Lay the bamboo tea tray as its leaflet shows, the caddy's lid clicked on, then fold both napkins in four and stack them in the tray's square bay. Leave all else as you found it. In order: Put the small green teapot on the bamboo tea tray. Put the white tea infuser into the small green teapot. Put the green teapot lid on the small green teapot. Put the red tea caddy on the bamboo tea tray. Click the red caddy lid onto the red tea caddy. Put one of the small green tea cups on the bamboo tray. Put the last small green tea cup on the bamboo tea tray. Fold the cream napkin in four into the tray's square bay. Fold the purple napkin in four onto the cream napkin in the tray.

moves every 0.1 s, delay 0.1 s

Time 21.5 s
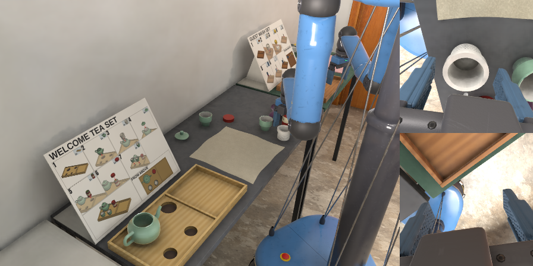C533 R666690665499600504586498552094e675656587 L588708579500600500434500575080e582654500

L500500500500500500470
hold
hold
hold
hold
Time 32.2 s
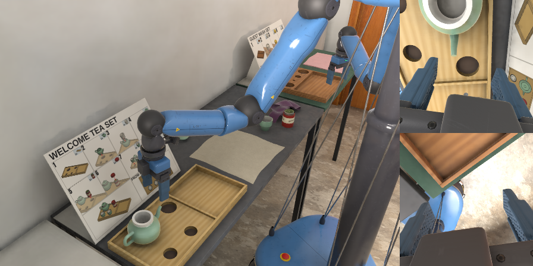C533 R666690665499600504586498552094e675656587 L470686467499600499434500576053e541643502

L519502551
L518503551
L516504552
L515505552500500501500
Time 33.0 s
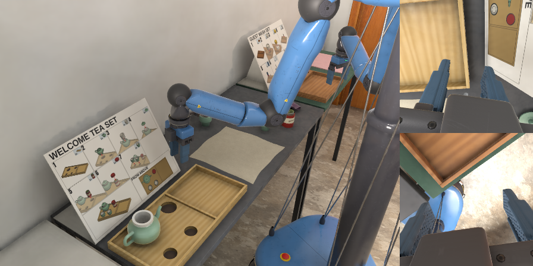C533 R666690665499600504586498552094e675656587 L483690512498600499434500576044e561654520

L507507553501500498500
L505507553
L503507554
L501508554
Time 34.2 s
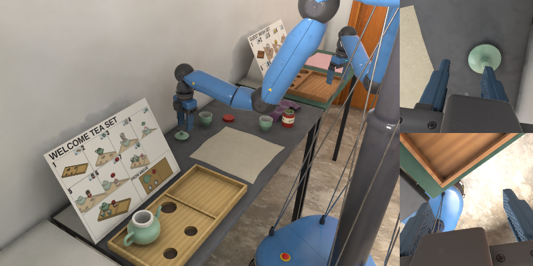C533 R665690665499600504586498552094e675656587 L484701577500600499434501576044e553650539

L497504516
L498502509
hold
hold
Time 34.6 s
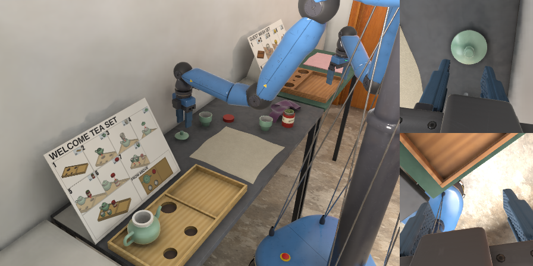C533 R666690665499600504586498552094e675656587 L483702582500600500434500576044e551648541

hold
hold
L498505498
L495511496
L494516495
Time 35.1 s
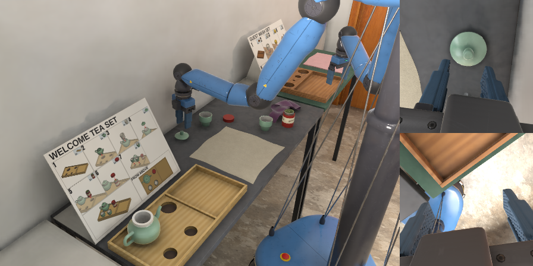C533 R666690665499600504586498552094e675656587 L481706581500600500434500575044e551648541

L494520496
L496518497
L499513499
L500506500
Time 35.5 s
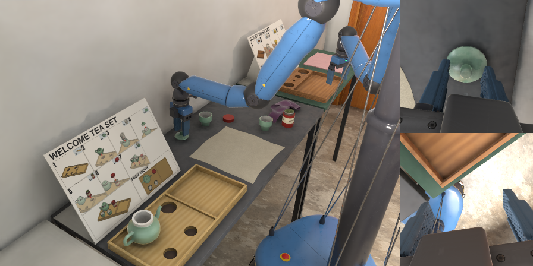C533 R665690665499600504586498552094e675656587 L480712580500600500434500576044e550648541

hold
hold
L500500500500500500464
hold
hold
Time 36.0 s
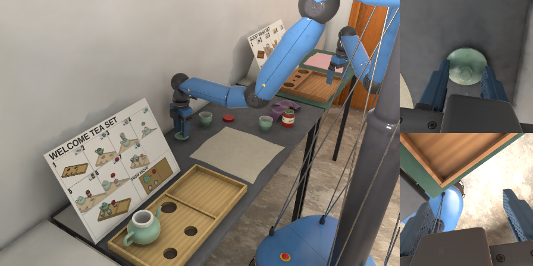C533 R666690665499600504586498552094e675656587 L480713580500600500434500576044e550648541

hold
hold
hold
hold
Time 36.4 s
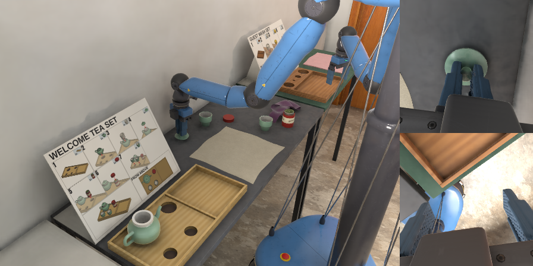C533 R666690665499600504586498552094e675656587 L480713580500600500434500576015e550648541

hold
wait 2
L500493500
L501486498
L504478490
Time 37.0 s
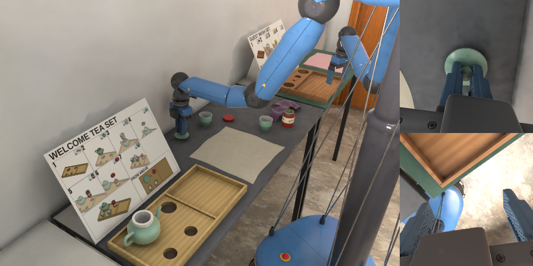C533 R665690665499600504586498552094e675656587 L480709579500600500435500576015e550648541

L506471480
L509473467
L510479457
L509484451
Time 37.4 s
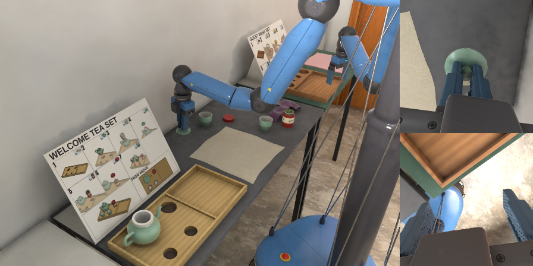C533 R666690665499600504586498552094e675656587 L483699566499600500434499575015e556651534

L507487449
L504489449
L502490449
L500490448
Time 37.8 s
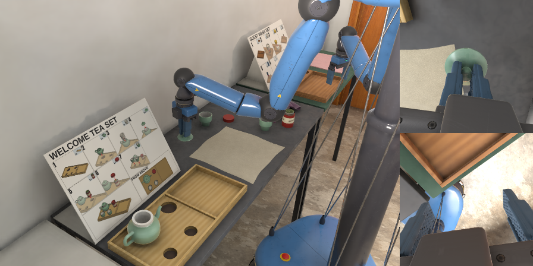C533 R666690665499600504586498552094e675656587 L485693541500600500434500576015e561653527

L498490448500500501500
L496490448500500502500
L494490448499500503500
L493490448498500503500
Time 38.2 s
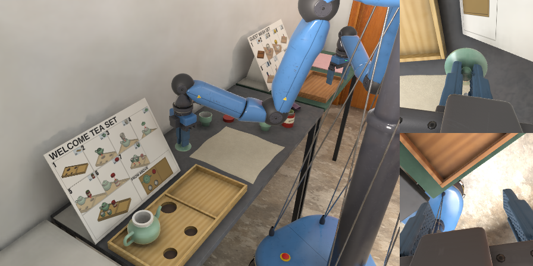C533 R666690665499600504586498552094e675656587 L483689521497600501434497576015e561654522

L493489449498500503500
L493489449498500503500
L493489448498500503500
L493489448498500502500
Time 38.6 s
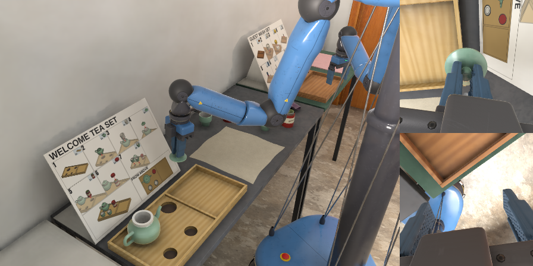C533 R666690665499600504586498552094e675656587 L480684499492600499435496576015e558652516

L492488449498499501500
L491489449
L490490449499500499500
L489492450500500497500
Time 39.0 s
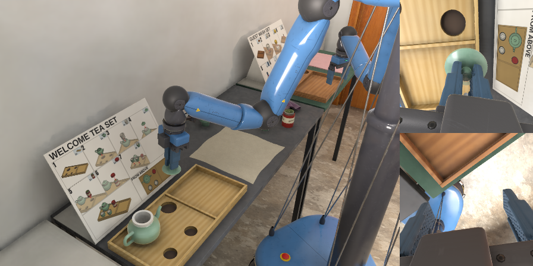C533 R666690665499600504586498552094e675656587 L475679473493600497434497575015e549648507

L487494451501500496500
L484496452501500495500
L481499454502500496500
L480502459501500498500
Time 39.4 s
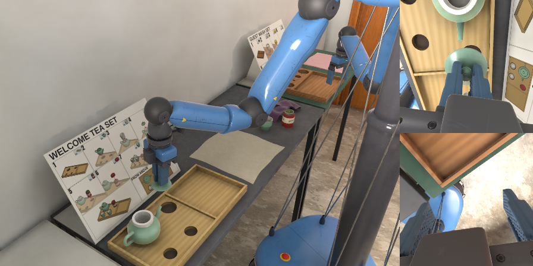C533 R666690665499600504586498552094e675656587 L468678455499600500434500575015e536638494

L481504465
L483506472
L485507479
L489508487
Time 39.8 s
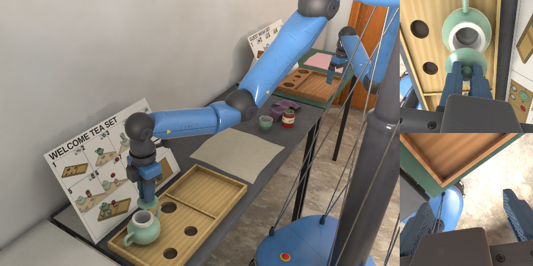C533 R666690665499600504586498552094e675656587 L460681441500600500434500575015e527627485

L493508493
L497505497
L499501500500500500500
L500500501
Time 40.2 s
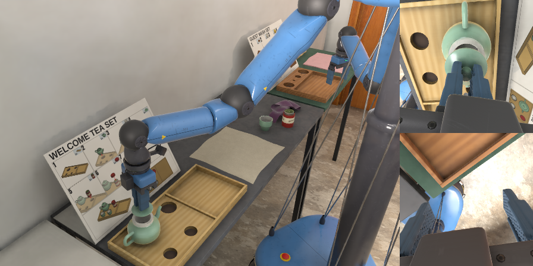C533 R665690665499600504586498552094e675656587 L459683440500600500434500575015e526624484

hold
L500500500
L500502500
L500503500
L500504500
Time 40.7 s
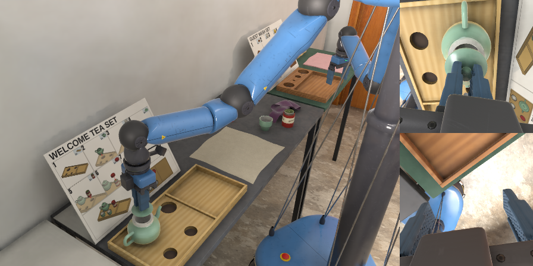C533 R665690665499600504586498552094e675656587 L459684440500600500434500575015e525624484

L500505500
L500505499
L500505499
L499505500
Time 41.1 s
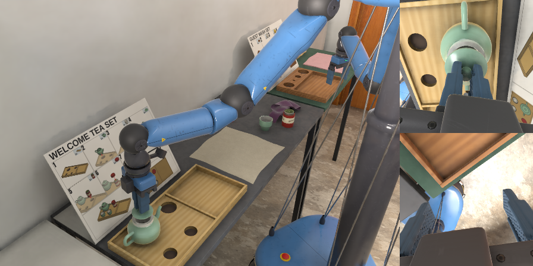C533 R666690665499600504586498552094e675656587 L459687439500600500434500575015e525624484

L499505500
L500504500
L500505500
L500505500
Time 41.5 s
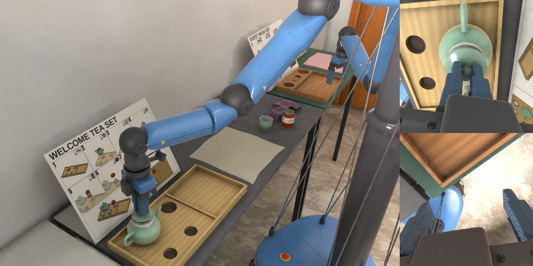C533 R665690665499600504586498552094e675656587 L458689440500600500434500575015e525623484

L500504499
L501505500
L500504500
L500502500
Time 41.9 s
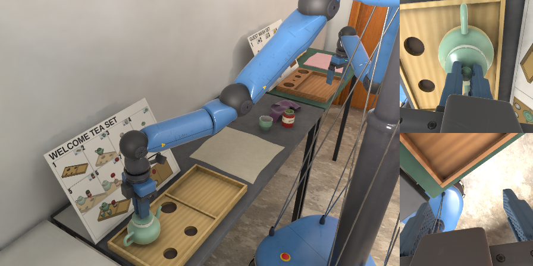C533 R666690665499600504586498552094e675656587 L458691439500600500434500575015e525623483

hold
hold
L500502500500500500530
hold
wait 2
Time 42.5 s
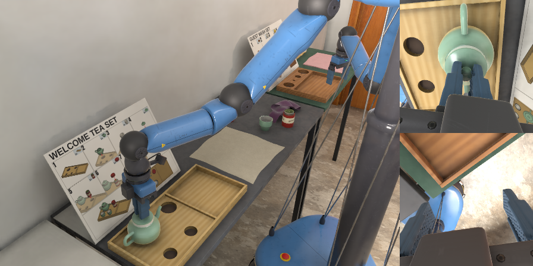C533 R666690665499600504586498552094e675656587 L458691439500600500434500575015e524623483

hold
hold
hold
hold
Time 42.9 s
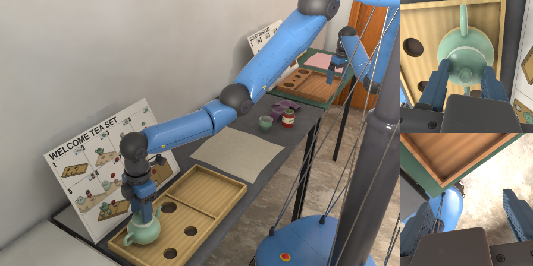C533 R665690665499600504586498552094e675656587 L458692439500600500434500575045e525623483

hold
hold
L500493501
L502487504
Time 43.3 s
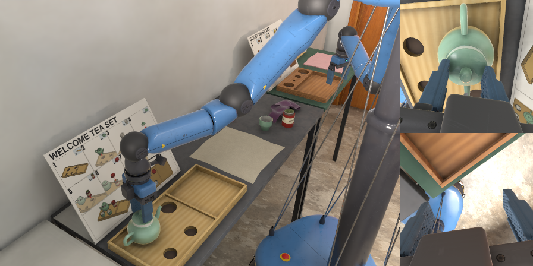C533 R666690665499600504586498552094e675656587 L458691439500600500434500575045e525623484

L509488518
L516492533500500500530
L521497544
L524500548
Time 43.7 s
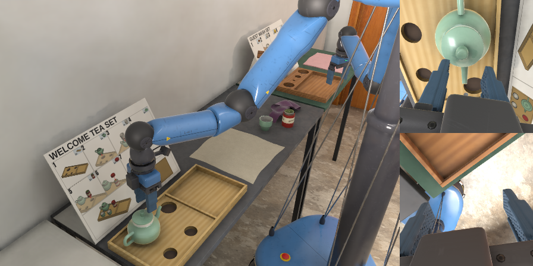C533 R666690665499600504586498552094e675656587 L465687452499600500434500575045e534636493

L524503550
L523504550
L523505550
L523505550
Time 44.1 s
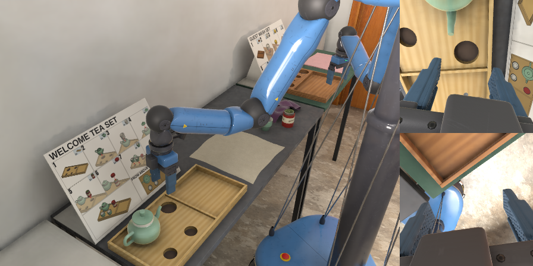C533 R666690665499600504586498552094e675656587 L474688471499600499434500575075e547647506

L523505550
L523505549500500501500
L524504549
L524504549500500501500
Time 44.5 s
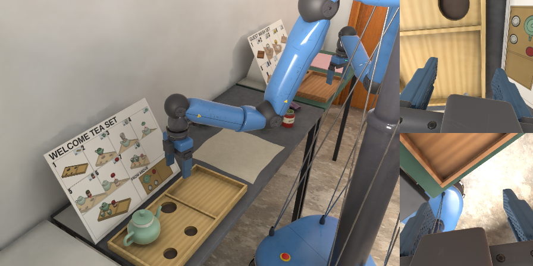C533 R665690665499600504586498552094e675656587 L484690493498600499434500575075e561653516

L525504549501500501500
L526504548
L527504547
L528504547
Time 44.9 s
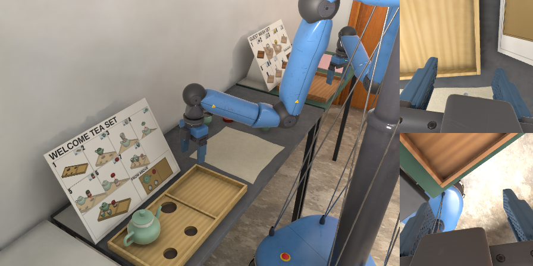C533 R666690665499600504586498552094e675656587 L498691516497600499434499575075e576656522

L529504546
L531503545501500499500
L533503544
L535503542501500498500
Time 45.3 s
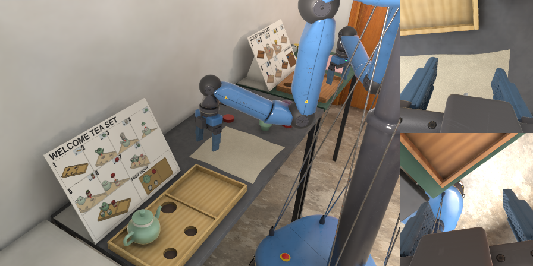C533 R666690665499600504586498552094e675656587 L510693534498600499434499575075e588656521

L536502541
L537501540
L539501538501500499500
L540501537
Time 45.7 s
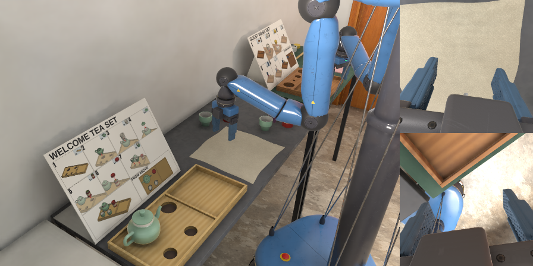C533 R666690665499600504586498552094e675656587 L528693553499600499434500575075e596655515

L541501536
L542501536
L543501535
L543500534
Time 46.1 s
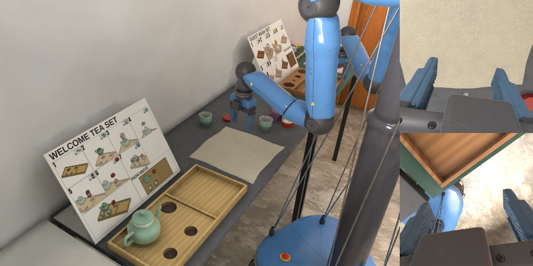C533 R666690665499600504586498552094e675656587 L547694569499600499434500575075e595654507

L543500534
L544500534
L544499534
L544499534501500499500
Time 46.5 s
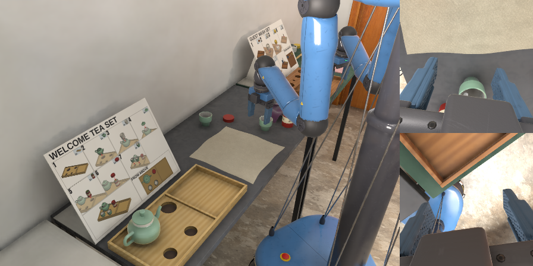C533 R666690665499600504586498552094e675656587 L564693581499600499434500575075e587655509

L544499534502500499500
L544499534502500499500
L543498534502500499500
L540498533
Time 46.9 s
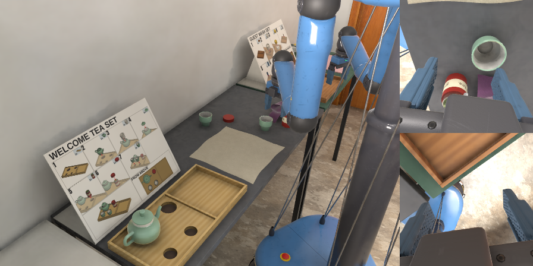C533 R666690665499600504586498552094e675656587 L586693597499600502434498575075e583656520

L534499528
L527499523
L519499517
L513499511
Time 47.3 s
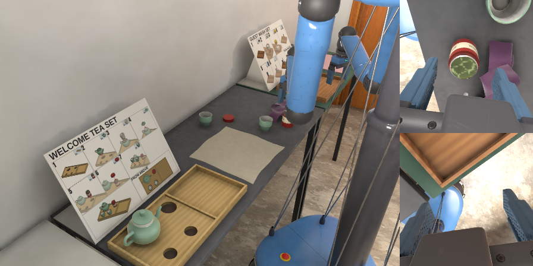C533 R666690665499600504586498552094e675656587 L597692606499600502434498575075e585656530

L507499506501500499500
hold
hold
hold
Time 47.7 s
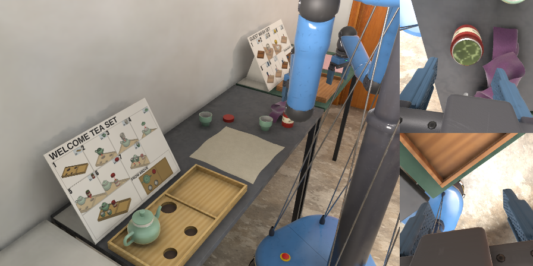C533 R666690665499600504586498552094e675656587 L600692609500600503434498575075e585656532

L498504498499500500500
L496509496
L495515495499500500500
L495519494498500500500
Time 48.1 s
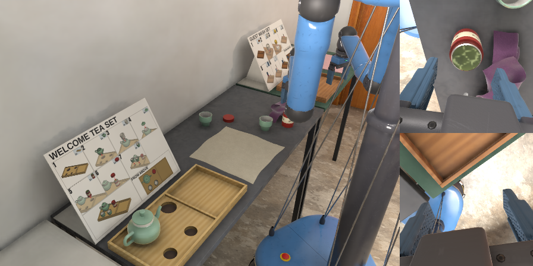C533 R666690665499600504586498552094e675656587 L598696607500600501434499575075e585656530

L497519496
L499518499
L500515500
L500512500
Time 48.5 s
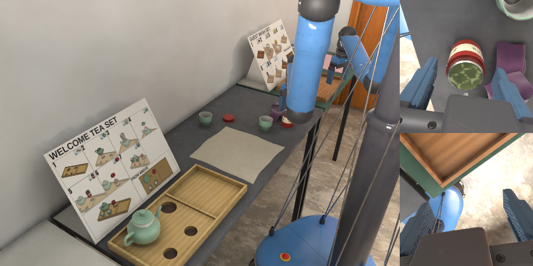C533 R666690665499600504586498552094e675656587 L598705606500600500434500575075e584656528

hold
L500501499
L500500499500500500468
L500500500
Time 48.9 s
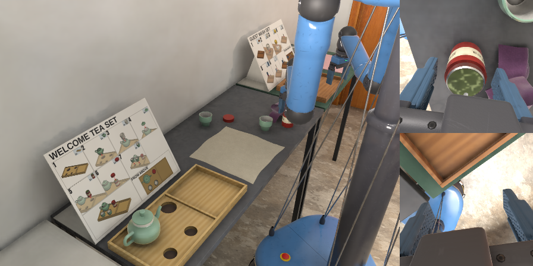C533 R666690665499600504586498552094e675656587 L598706606500600500434500575075e584656528

hold
hold
hold
hold
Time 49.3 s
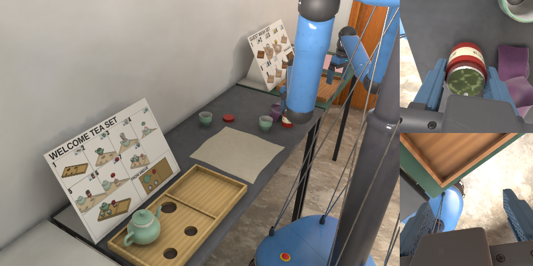C533 R666690665499600504586498552094e675656587 L598706606500600500434500575051e584656528

hold
hold
L500493500
L499486498
L495477490
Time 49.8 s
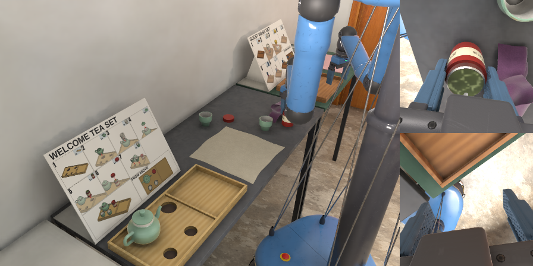C533 R666690665499600504586498552094e675656587 L597703606500600500434500575051e584656528

L490471479
L482473469502500500500
L474479463504500500500
L468485461504500501500
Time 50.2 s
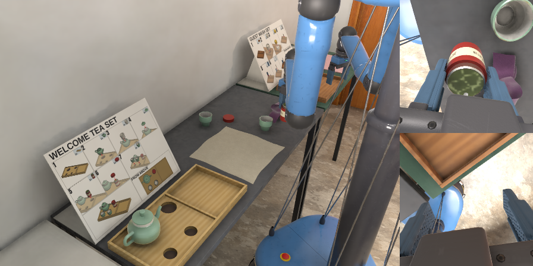C533 R666691665499600504586498552094e675656587 L590692594501600503434498575051e583656516

L464490462
L460495464499500501500
L458498467498500501500
L456501471498500502500
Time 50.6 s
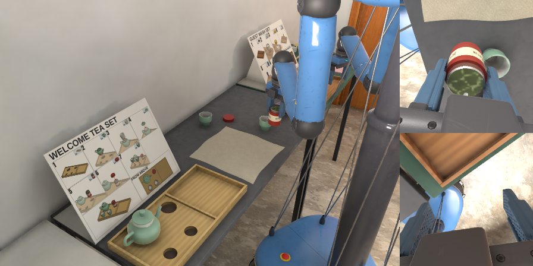C533 R666690665499600504586498552094e675656587 L570689577500600504434497575051e588654501

L454503472498500502500
L453504473497500501500
L452505473
L452505473
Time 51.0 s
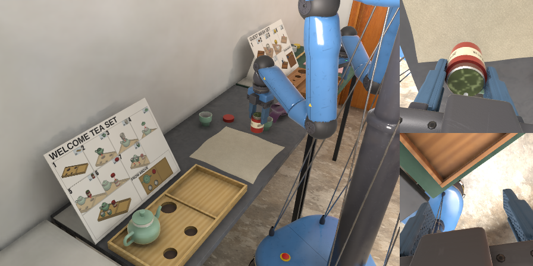C533 R666690665499600504586498552094e675656587 L552690567500600502434499576051e597653503

L453505473499500501500
L454505472
L454505470
L456504468
